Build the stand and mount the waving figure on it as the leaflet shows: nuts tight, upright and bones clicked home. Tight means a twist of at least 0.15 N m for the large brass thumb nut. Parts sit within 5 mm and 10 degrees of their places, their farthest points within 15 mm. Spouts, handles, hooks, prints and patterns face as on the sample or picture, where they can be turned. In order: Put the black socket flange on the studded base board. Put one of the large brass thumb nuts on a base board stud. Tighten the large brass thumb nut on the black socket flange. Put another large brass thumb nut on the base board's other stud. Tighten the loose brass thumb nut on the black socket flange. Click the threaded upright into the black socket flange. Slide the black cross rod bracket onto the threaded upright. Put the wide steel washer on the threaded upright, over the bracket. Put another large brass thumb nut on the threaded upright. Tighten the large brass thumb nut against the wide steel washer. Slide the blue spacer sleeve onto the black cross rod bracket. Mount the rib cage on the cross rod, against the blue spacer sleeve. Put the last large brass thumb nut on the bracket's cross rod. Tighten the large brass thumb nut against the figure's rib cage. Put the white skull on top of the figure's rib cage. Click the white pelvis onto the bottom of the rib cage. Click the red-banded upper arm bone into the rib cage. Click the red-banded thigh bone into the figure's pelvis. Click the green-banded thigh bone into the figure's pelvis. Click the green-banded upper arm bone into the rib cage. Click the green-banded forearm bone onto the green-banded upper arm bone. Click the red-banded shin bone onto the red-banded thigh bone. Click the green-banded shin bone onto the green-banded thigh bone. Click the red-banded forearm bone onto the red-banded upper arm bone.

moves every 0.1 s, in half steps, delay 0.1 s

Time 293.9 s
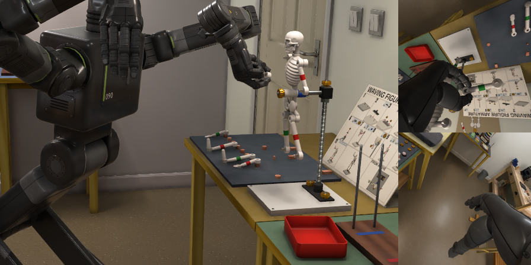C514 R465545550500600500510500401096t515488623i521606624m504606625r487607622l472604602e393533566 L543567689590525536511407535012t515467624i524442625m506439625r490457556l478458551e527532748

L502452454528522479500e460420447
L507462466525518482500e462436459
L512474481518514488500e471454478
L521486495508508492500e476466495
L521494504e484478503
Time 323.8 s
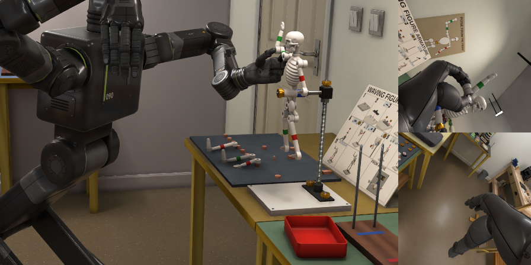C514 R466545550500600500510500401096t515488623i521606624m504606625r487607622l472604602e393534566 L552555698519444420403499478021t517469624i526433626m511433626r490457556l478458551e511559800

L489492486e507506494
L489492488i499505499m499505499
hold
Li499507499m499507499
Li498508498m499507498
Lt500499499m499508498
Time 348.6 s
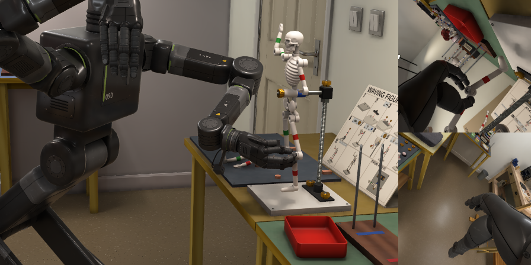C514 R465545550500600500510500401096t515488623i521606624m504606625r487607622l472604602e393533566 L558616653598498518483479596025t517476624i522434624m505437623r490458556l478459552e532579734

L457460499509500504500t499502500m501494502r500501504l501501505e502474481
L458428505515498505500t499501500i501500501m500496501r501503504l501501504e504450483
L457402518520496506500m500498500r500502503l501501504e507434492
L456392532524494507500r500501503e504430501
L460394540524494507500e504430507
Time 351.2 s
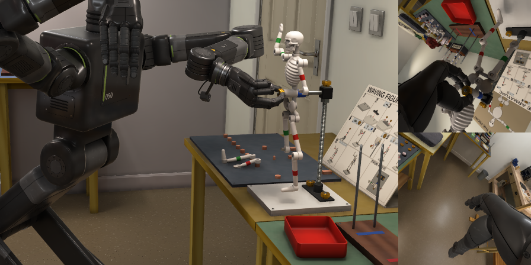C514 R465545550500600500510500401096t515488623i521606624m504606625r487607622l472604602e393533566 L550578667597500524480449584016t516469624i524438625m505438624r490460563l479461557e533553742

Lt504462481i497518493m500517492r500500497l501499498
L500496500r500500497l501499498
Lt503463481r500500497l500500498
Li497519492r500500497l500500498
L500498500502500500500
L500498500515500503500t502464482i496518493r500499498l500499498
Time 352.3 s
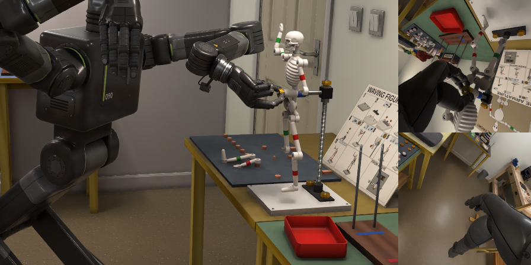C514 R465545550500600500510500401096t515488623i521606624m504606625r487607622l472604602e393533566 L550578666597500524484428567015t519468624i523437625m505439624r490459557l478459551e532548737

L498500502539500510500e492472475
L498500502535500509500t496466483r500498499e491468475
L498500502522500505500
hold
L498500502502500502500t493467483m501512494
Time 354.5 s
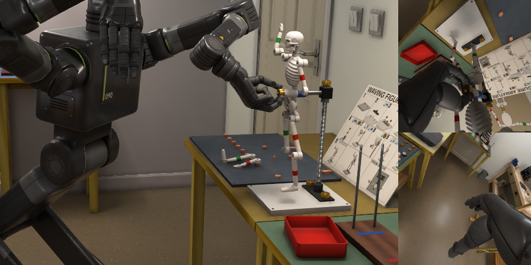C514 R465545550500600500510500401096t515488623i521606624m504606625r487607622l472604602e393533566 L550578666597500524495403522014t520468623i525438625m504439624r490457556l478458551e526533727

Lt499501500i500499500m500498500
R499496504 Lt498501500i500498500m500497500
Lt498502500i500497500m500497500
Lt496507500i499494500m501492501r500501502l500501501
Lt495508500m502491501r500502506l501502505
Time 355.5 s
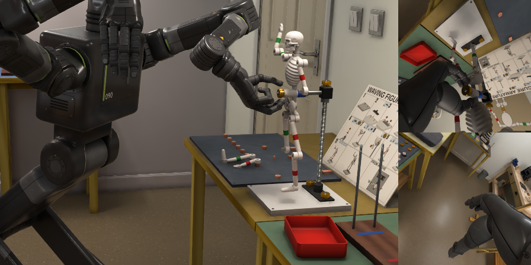C514 R465545550500600500510500401096t515488623i521606624m504606625r487607622l472604602e393533566 L550578666597500524495402521032t516477624i524430625m506430625r490461563l478460556e526533727

Lr500500502
Ll500500502
L487498499r500499501l500500502e494490491
L470498494t499501500r500499501e483472479
L461502507493496506500t499500500e485474489
L463510529483486514500t500493499i500503499m500503499r500500499l501500500e494476518
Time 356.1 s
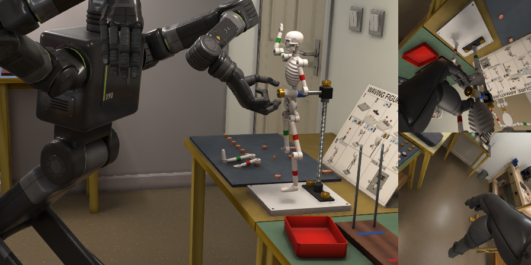C514 R465545550500600500510500401096t515488623i521606624m504606625r487607622l472604602e393533566 L545578666597501525496403523033t515478624i524430625m506430625r490460566l478460559e524529725

L475522553472478522500t500498500i500501500m500501500r500500501e504488548
L487530570465474528500t500495500i500502500m500502500r500500499e515506577
L495538581464472530500t501487497i499506499m500506498r500500498l500500498
L502542584464472530500t500498500i500501500m500501500r500499500l500501500
L506546585466472530500t500505501i500497501m500498501r500500501
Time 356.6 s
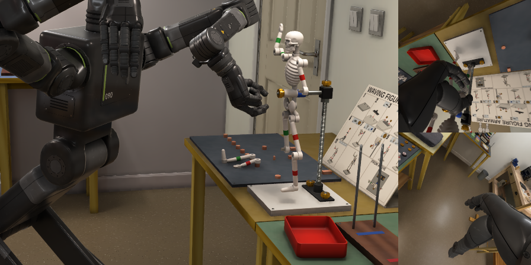C514 R465545550500600500510500401096t515488623i521606624m504606625r487607622l472604602e393533566 L541588684585533540510414550016t516467622i523435624m506435623r490460565l479461558e528533745

L506548585466472530500
L506548585468472530500l500500501
L507548587468470530500
L509550588466470530500
L510552590465470528500
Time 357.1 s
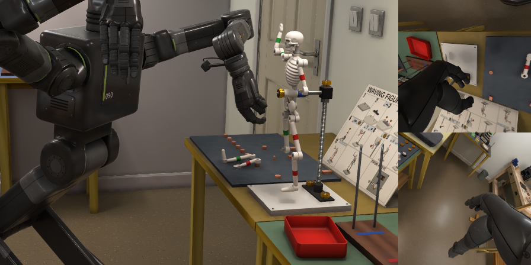C514 R465545550500600500510500401096t515488623i521606624m504606625r487607622l472604602e393533566 L543603706560567544514437576028t515475624i523431626m506432625r490460566l479461560e524548778

L507552589465472528500
L505552589467472528500
L505552589467470526500
L503554589467470526500
L501556588465470526500
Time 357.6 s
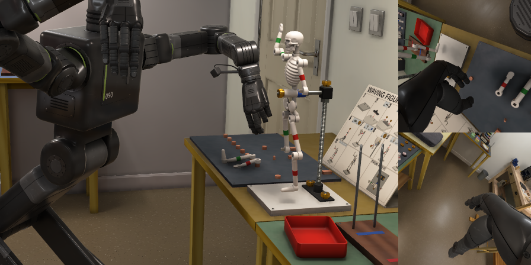C514 R465545550500600500510500401096t515488623i521606624m504606625r487607622l472604602e393533566 L543618728530590532503466594028t515475624i523431626m506432625r490460566l479461560e503561807

L500556586464470524500
L500556582466470522500
L500552574470472521500
L499546560473476518500
L500540545477478515500
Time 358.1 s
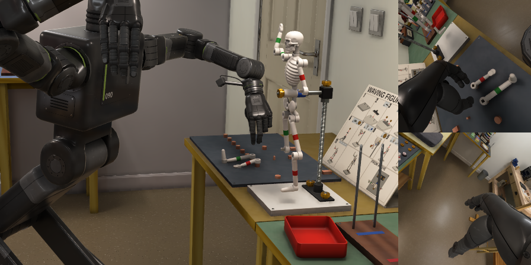C514 R465544550500600500510500401096t515488623i521606624m504606625r487607622l472604602e393533566 L542632747506600508483493598028t515475624i523431626m506432625r490460566l479461560e484565819

L499536531484484510500
L500532516491492504500
L499524506497496503500
L500510500
L500502500500500500500
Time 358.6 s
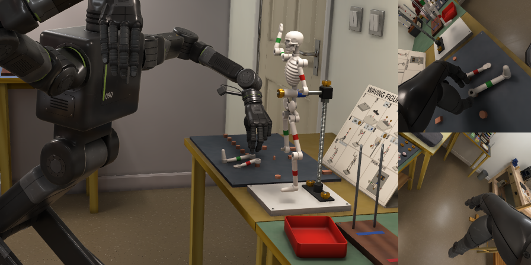C514 R465544550500600500510500401096t515488623i521606624m504606625r487607622l472604602e393533566 L542639751500600500475500597028t515475624i523431626m506432625r490460566l479461560e481565819

hold
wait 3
L502498498
L501498496
hold
L502500498
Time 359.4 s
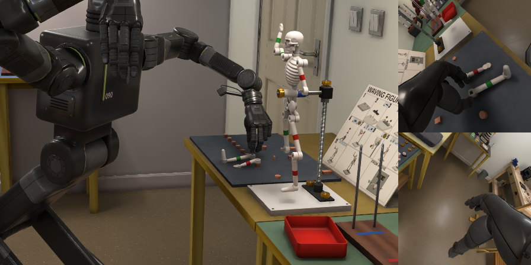C514 R465544550500600500510500401096t515488623i521606624m504606625r487607622l472604602e393533566 L542639751500600500475500597028t515475624i523431626m506432625r490460566l479461560e481565819

hold
hold
L498510500
L498522500i500501500
L498528500t500496499i500503499m500502499r500500499l500500499
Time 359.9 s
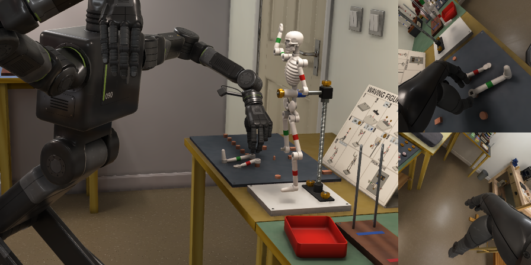C514 R465544550500600500510500401096t515488623i521606624m504606625r487607622l472604602e393533566 L542641751500600500475500597028t515475624i523431626m506432625r490460566l479461560e482565819

L500524500t500499500i500502500m500501500r499500500l501500500
L500514500t500495500i500502500m500502500r500500499l500500499
Lt501491498i500504499m500504499r500500497l500499498
Lt500501501i500499500m500500501r500500501l500500501
Lt499502501i500502500m500501501l500500501
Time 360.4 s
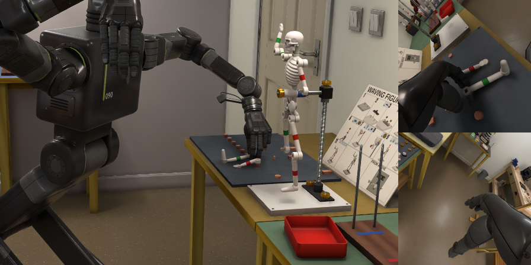C514 R465544550500600500510500401096t515488623i521606624m504606625r487607622l472604602e393533566 L542645751500600500475500597018t516468623i523435625m506435624r490460564l478461558e484566819

Lt499500502i500503501m500503501r500500502
Lt500496500m500505500
Lt500494500i500505500m500506500
Lt500499500i500506500m500503500
Lt500498499i500502499m500501499
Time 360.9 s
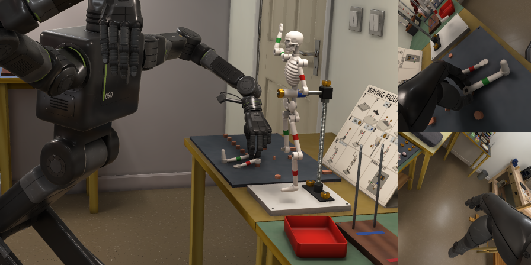C514 R465544550500600500510500401096t515488623i521606624m504606625r487607622l472604602e393533566 L542645751500600500475500597015t515469625i524439626m506438626r490460566l478461559e483566819

Lt501490497i499503499m500504498r500500499l501500499
Lt502483495i499505498m500506497r500500497l501500497
Lt501486496
Li499506498r500500497l501500497
Lr500500497
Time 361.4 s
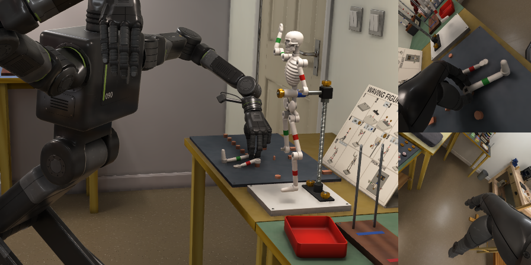C514 R465544550500600500510500401096t515488623i521606624m504606625r487607622l472604602e393533566 L542645751500600500475500597013t515467624i524439626m506439625r490460563l479461557e483566819

Lr500500497l501499498
Lr500500497l500500498
L500496498
L500480498r500499497l500500498
L501462494502500500500
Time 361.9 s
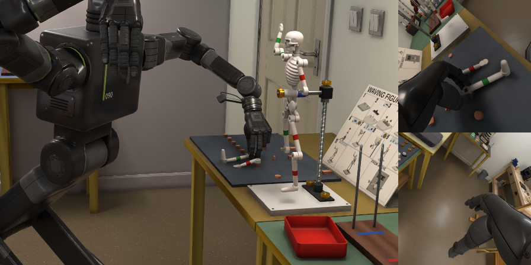C514 R465544550500600500510500401096t515488623i521606624m504606625r487607622l472604602e393533566 L542645751500600500475500597013t515467624i524439626m506439625r490460559l479461554e483565819

L504452471510502492500
L509450441518506482500r500499499l500499499
L513454411525506474500
L517460390527506472500
L517468380526506470500t501487496i499506498r499499499l500499499e605494438
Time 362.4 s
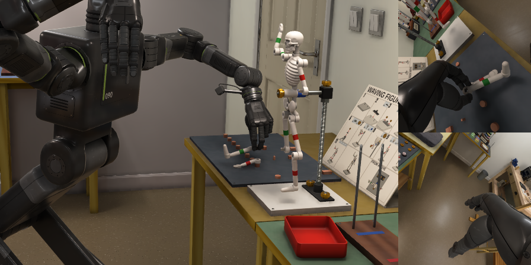C514 R465544550500600500510500401096t515488623i521606624m504606625r487607622l472604602e393533566 L544634741512599511478492597013t515467624i524439626m506439625r490459557l479460552e488565817

L516474378526506468500e615484419
L510476379523504464500i499507497m500507497r499499499
L504480380522504462500t501485495r500499499
L497480382520504459500t501484495i498508498m500508497
L488478388519504455500
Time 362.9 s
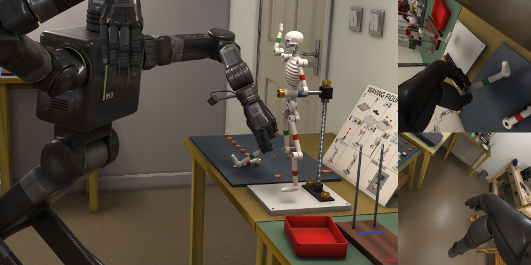C514 R465545550500600500510500401096t515488623i521606624m504606625r487607622l472604602e393533566 L548627707544584533477475594013t515467624i524440625m506439625r490458556l478459551e521563787

L480478398514506452500t502483494i498508497r500499500
L474476408511508448500e551508360
L475480426504508446500e534510374
L480482437500510443500m500509496
L489488451495512442500
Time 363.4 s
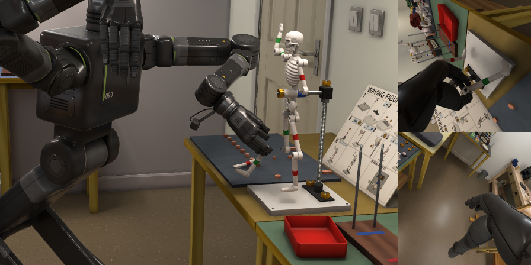C514 R465545550500600500510500401096t515488623i521606624m504606625r487607622l472604602e393533566 L544621683577553536471479593013t516466624i524439625m506439625r490457556l478459551e533565753

L498490462493514442500
L505500474494512446500e500528443
L506504482493512450500e498534462
L508506488495510458500e497542484
L509508496495508468500e492550502
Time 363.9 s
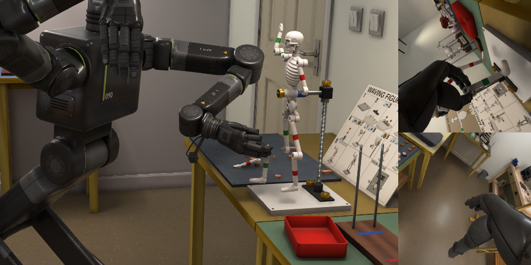C514 R465545550500600500510500401096t515488623i521606624m504606625r487607622l472604602e393533566 L545619674596512524476497597013t516467624i524439625m507439625r490457556l478459551e533575741

L517504502497504478500e494538518
L524502507e494526530
L518498506499500496500e497512523
hold
hold
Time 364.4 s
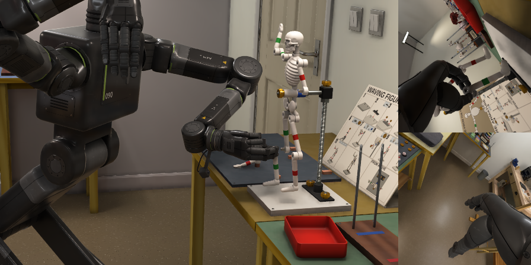C514 R465545550500600500510500401096t515488623i521606624m504606625r487607622l472604602e393533566 L549619674598500522478502597013t516467624i524439625m507439625r490457556l478459551e532580745

hold
hold
L499498504
L499498506
hold
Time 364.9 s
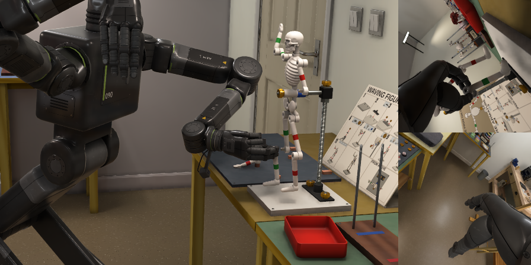C514 R465545550500600500510500401096t515488623i521606624m504606625r487607622l472604602e393533566 L549619674598500522478502598013t516467624i524439625m507439625r490457556l478459551e532581745

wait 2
L500498502
L503498503500502498500e498508511
L507498505e498512517
L510498506e496512517
L511496506e497506515
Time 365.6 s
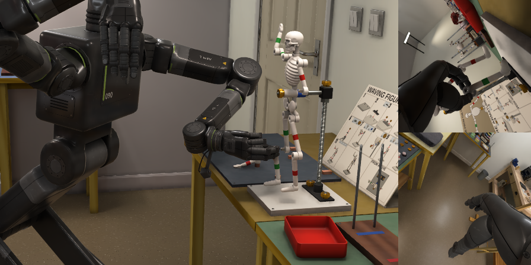C514 R465545550500600500510500401096t515488623i521606624m504606625r487607622l472604602e393533566 L550619674598499521479502598013t516467624i524439625m507439625r490457556l478459551e532582747

L511498504
L509498504t501484494m499509496
L509496504
L509498504
Lt500486496i499507498m500507497
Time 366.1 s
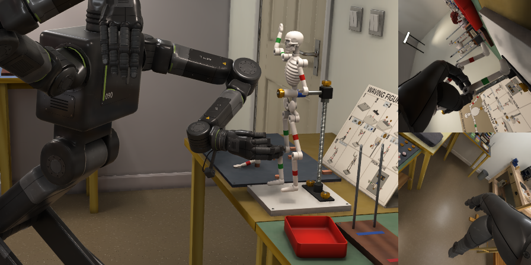C514 R465545550500600500510500401096t515488623i521606624m504606625r487607622l472604602e393533566 L553619675598499521479502598012t516467624i524439625m506439625r490457556l478459551e532582750

L501498504t500489497i499505499m500506498
hold
hold
L501498504t500487496i499507498m500507497
L503498503t501486496
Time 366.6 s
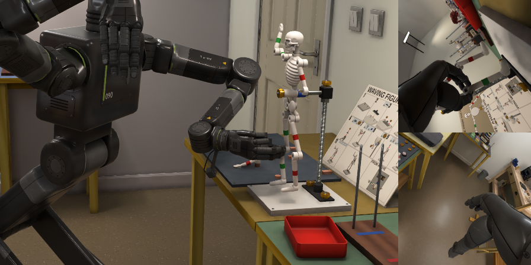C514 R465545550500600500510500401096t515488623i521606624m504606625r487607622l472604602e393533566 L553619675598499521479502598013t515467624i524439625m506439625r490457556l478459551e532582751

L507498505
L513496505m500508497
L518496508
L520496508498500500500t501484495i498507498
L520498508t501482494i498508497m499509496
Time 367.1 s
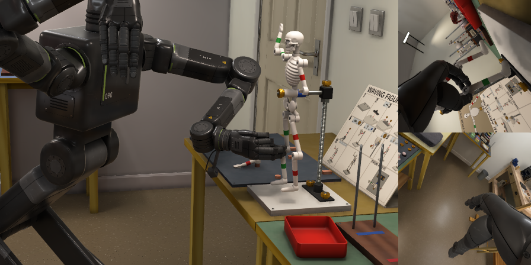C514 R465545550500600500510500401096t515488623i521606624m504606625r487607622l472604602e393533566 L555619675598499521479502598012t515467624i524440625m506439625r490457556l478459551e531581752

L516498507t501480493i498509497m499510496
L503498503
L492496500
L492496500
hold
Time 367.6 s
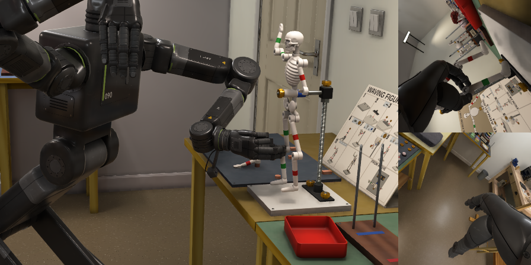C514 R465545550500600500510500401096t515488623i521606624m504606625r487607622l472604602e394533566 L554619675598500521479503598012t515466624i524440625m506439625r490457556l478459551e531582751

L494496501
hold
Lt501486496i498507498m500508497
Lt500495499i499503499m500503499
Lt500501500i500499500m500499500
Lt500501500
Lt500501500i500499500m500498500
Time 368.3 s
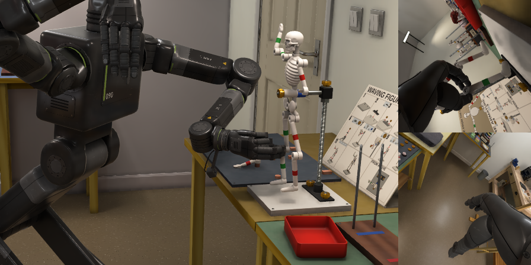C514 R465545550500600500510500401096t515488623i521606624m504606625r487607622l472604602e393533566 L554619675598500521479503598016t515468625i524438626m506438626r490457556l478459551e531582751

Lt500502500i500498500m500498500
Lt500503499i500497499m500497499
hold
Lm500499500r500502502l500501501
Lt500501500r500503504l500501503
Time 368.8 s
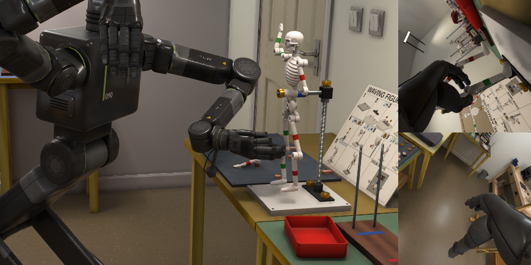C514 R465545550500600500510500401096t515488623i521606624m504606625r487607622l472604602e393533566 L553619675598500521479503598022t515471624i524434625m506435625r490457556l478459551e531582751

L497500503t500503500i499497500m500497500r500502507l501503504
L484500500t500503501m501497500l501501505
L467502497501500506500t500503501r500501503e500504484
L462512504502500518500r500500502l500500502e501502494
L467524516503500532500r500500502l500500502e499502513
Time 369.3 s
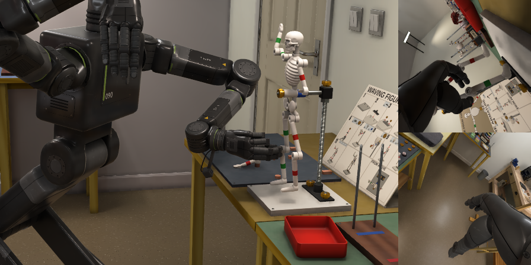C514 R465545550500600500510500401096t515488623i521606624m504606625r487607622l472604602e393533566 L549620675598503521479501598028t515475625i523431625m506432625r490460563l479461557e531583749

L473538528504498546500r500500502e496500536
L482544539503498553500r500500502l500500502e493492553
L495542550502498555500e490480574
L507538558502498557500e485466589
L518528566500498557500e477454601
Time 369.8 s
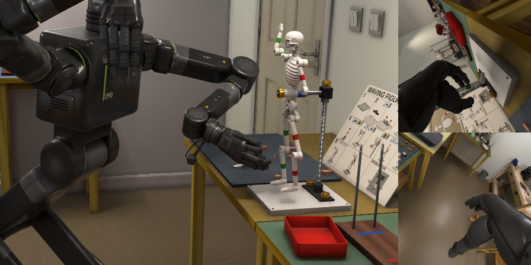C514 R465545550500600500510500401096t515488623i521606624m504606625r487607622l472604602e393533566 L544632684588542523480489597029t515475625i523431625m507432625r490460566l478461559e529580765

L524520573498498556500e467448610
L524512583494500557500e450448617
L521502587492500555500e439446614
L513496595489500554500
L504492602487500552500
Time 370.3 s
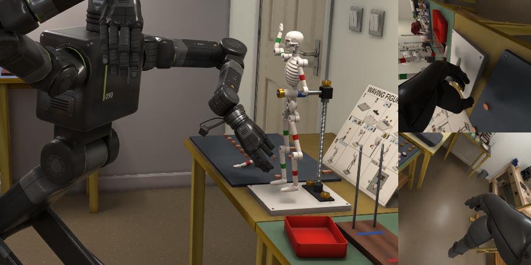C514 R465545550500600500510500401096t515488623i521606624m504606625r487607622l472604602e393533566 L549637704557579522487483598029t515475625i523431625m507432625r490460566l478461559e516566794

L497492599484500549500
L495490597484498547500
L493492592485498544500
L491494582484500540500
L493498569485502536500
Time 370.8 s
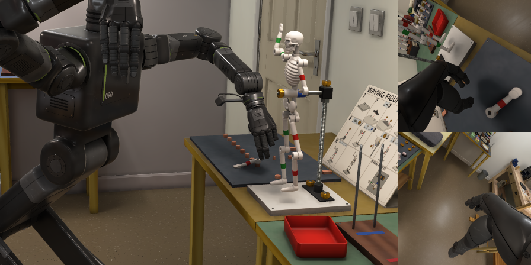C514 R465545550500600500510500401096t515488623i521606624m504606625r487607622l472604602e393533566 L547636726523597511491491599029t515475625i523431625m507432625r490460566l478461559e500564809

L492502555486502532500
L495512534490500521500
L498520517494500511500
L497518507
hold
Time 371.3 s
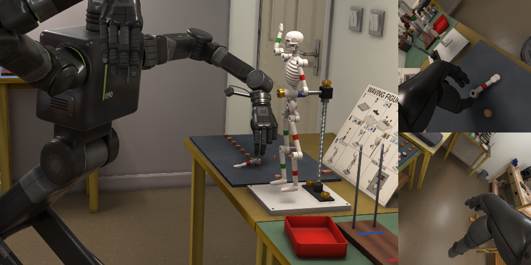C514 R465544550500600500510500401096t515488623i521606624m504606625r487607622l472604602e393533566 L545639739500600501492499600029t515475625i523431625m507432625r490460566l478461559e494565813

hold
hold
hold
hold
L501498496
hold
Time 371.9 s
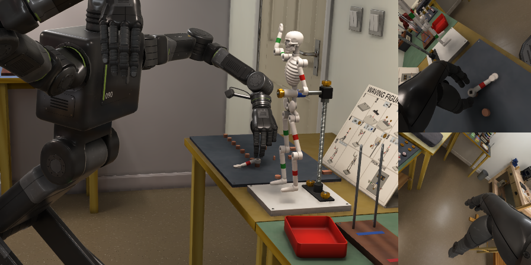C514 R465544550500600500510500401096t515488623i521606624m504606625r487607622l472604602e393533566 L545639738500600501492499600029t515475625i523431625m507432625r490460566l478461559e494565813

hold
hold
L498512500
L498524500t500498500i500501501m500501500
L500528500t500495499i500500501m500502499r500500499
L500524500t501491498i500503499m500504499r500500497l501500498
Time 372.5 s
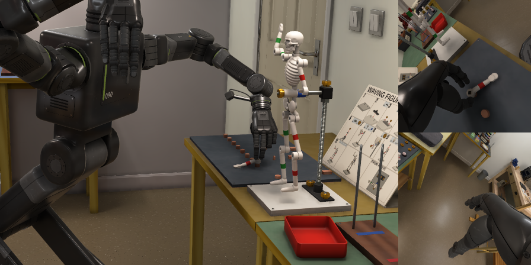C514 R465544550500600500510500401096t515488623i521606624m504606625r487607622l472604602e393533566 L545643738500600501492499600028t515474625i523432626m507432625r490460566l478461559e496566812

L500514500t500501500i500501500m499500500r499500500l501500500
Lt500503501m500499501r500500501
Ll500500501
Lt500498500i500503500m500502500
Lt500494500i500506500m500505500
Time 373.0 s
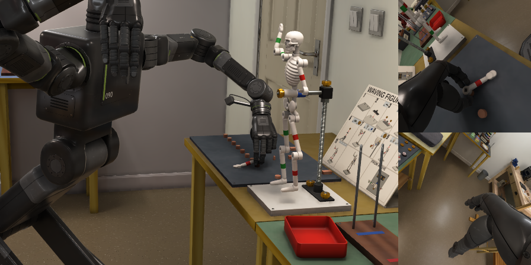C514 R465544550500600500510500401096t515488623i521606624m504606625r487607622l472604602e393533566 L545645738500600501492499600026t515473625i523433626m506433625r490460566l479461559e496566812

Lt500494500i500506500m500505500
Lt500495500i500506500m500505500
Lt500500499i500507500m500501500
Lt500495498i500503499m500502499
L498500500t501487496i499505498m500505498r500500498l500500498
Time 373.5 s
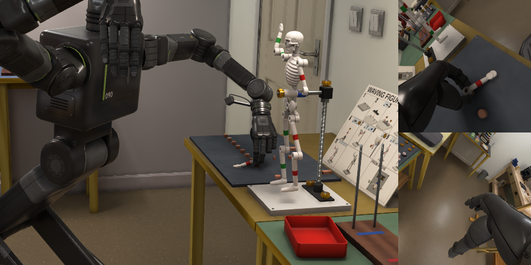C514 R465545550500600500510500401096t515488623i521606624m504606625r487607622l472604602e393533566 L545645738500600501492499600016t515470625i524440627m506438626r490460566l479461559e496566812

Lt502482495i499505497m500506497r500500497l501500497
Lt502487497r500500497
Lr500500497l501499497
Li498507498r500500497
Lt502487496r500500497l500500498
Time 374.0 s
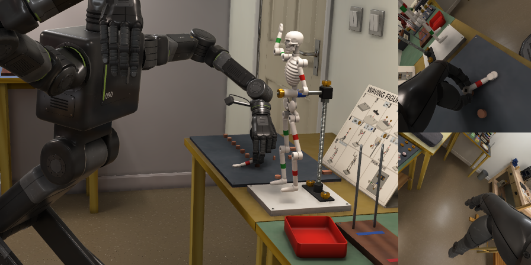C514 R465545550500600500510500401096t515488623i521606624m504606625r487607622l472604602e393533566 L545645738500600501492499600014t515467624i524440625m507438625r490460562l479460556e496566812

Lt502486496r500500497l500500498
L500496500l500500498
L500480500m499507498r500499497l500499498
L501464494t501485495i499508497l500499498
L497454470502500491500
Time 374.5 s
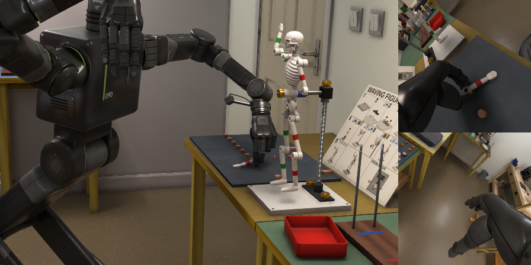C514 R465545550500600500510500401096t515488623i521606624m504606625r487607622l472604602e393533566 L545643738500600501492499600013t515467624i523439626m506438625r490459558l479460552e495565812

L498452443506498482500m500507497r499499499l500499499
L496450415511498477500t502485495
L496450397511496475500e555480463
L494450387510496471500t502484495m500508497r500498499
L494452387508496472500i498509497
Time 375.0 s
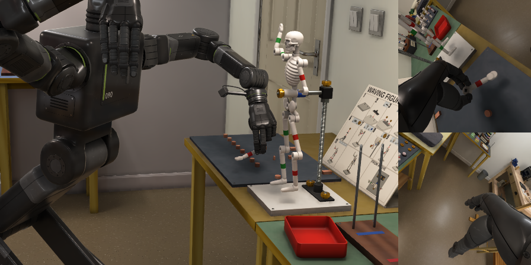C514 R465545550500600500510500401096t515488623i521606624m504606625r487607622l472604602e393534566 L545631719518598508490493599013t515467624i524439625m506438625r490458556l478459551e505562805

L490454388506496470500t502483494
L489454386505496468500
L490454388503494467500
L491454392502492465500
L492452397500492461500
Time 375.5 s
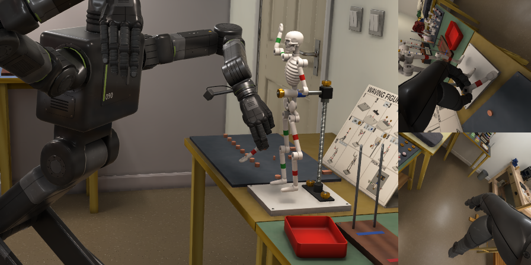C514 R465545550500600500510500401096t515488623i521606624m504606625r487607622l472604602e393533566 L543619690544589515484492598013t515467624i523439625m507438625r490457556l478458551e525556780

L497448404495490458500e545480380
L502444414492490455500
L504440425490490453500
L506440435487490452500
L508436441487490450500
